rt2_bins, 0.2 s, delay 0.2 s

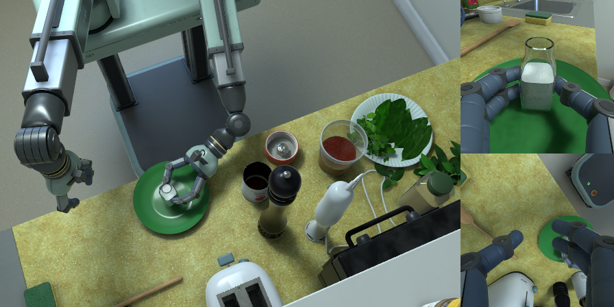R 549 -321 1155, 1 0 -100, -80 60 0, 33, tips 0 -25 145, 12 24 146, -12 25 146. L 561 -137 957, 33 -90 -28, -94 -34 -2, 30, tips 0 24 145, 12 -23 146, -12 -23 146. Camera 985 -146 2187, -35 14 -93, 38 92 0

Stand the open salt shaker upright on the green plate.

0 128 128 128 128 128 128 189 128 128 128 128 128 128 128 128 128 127 128 125 128 128 128 223 128 128 128 128 128 128 128 128 128
